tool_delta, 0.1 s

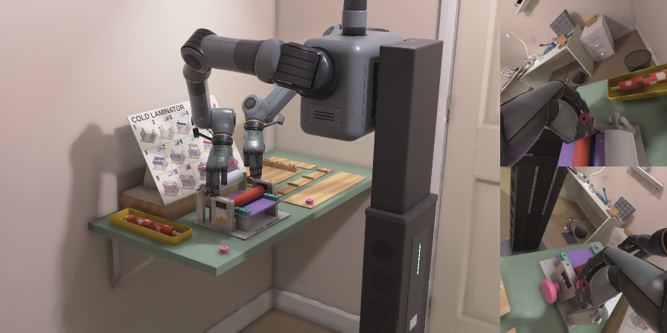R 23 676 2025, 0 100 0, -10 0 -99, 16, tips 17 31 124, 25 63 124, 6 64 124, -14 43 56. L -107 676 1855, 1 100 0, 10 0 99, 16, tips 17 -29 123, 25 -62 124, 6 -60 124, -14 -42 56. Base. Camera 799, 0 31 95, 100 0 0

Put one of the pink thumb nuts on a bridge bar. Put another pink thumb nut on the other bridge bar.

R502502501500500555485t503520493i499490497m500490496r500500500 L498500500501501555485t500481494i499511497m500506497r500500500 B500500500
